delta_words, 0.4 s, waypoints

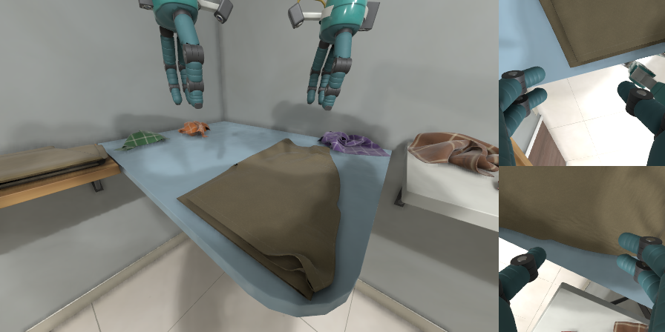R 136 15 334, -7 100 3, 14 -2 99, 70, tips 0 -44 146, 12 43 147, -12 43 146. L -96 10 287, 1 100 0, 51 -1 -86, 70, tips 0 44 146, 12 -43 147, -12 -43 147. Base. Head 0 25. Camera 169, 0 42 91, 100 0 0

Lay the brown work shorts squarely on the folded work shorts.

R left 20 down 5 near 30 tipnear 2 ccw 8 tipright 4 open 1t500500500i500500500m500500500 L left 31 down 4 away 12 cw 28t500500500i500499500m500500500 B500500500 E501500
